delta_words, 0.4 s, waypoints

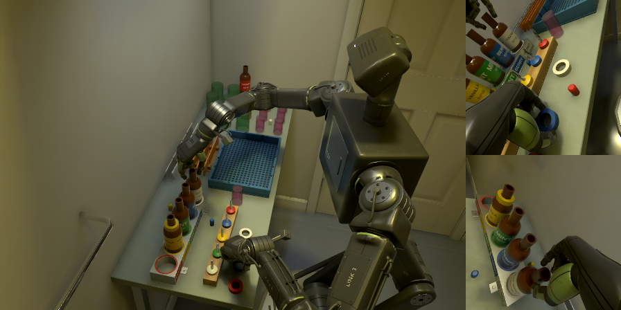R -116 861 935, 0 100 1, -89 1 -45, 21, tips 15 22 124, 15 71 126, 7 44 73, -10 41 65, -22 40 57. L 40 1004 698, 0 100 0, 53 0 -85, 22, tips 15 -20 124, 15 -70 125, 6 -43 73, -10 -40 65, -21 -39 59. Base. Camera 1021, 1 64 77, 100 -2 0

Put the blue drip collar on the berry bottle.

R up 25 away 1 open 6t500496500i500504500m500500501r500499501l500500501 L left 2 up 25 away 2 close 16t502483496i502516496m500500496r500500495l501500496 B500500500
